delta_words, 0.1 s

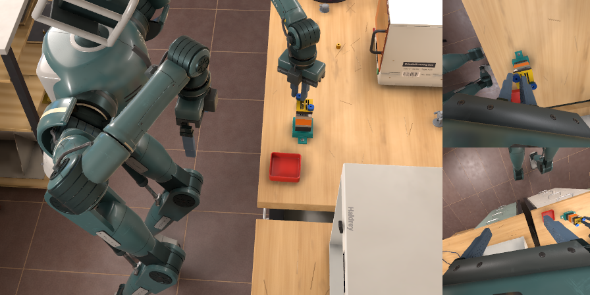R -96 1076 874, 0 100 0, 20 0 98, 110. L 146 1319 1178, 0 100 0, 84 0 -54, 16. Base. Camera 1448, -3 79 61, 100 4 0

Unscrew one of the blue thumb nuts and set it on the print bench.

R right 0 L up 7 away 1 tipaway 0 close 5 B500500500
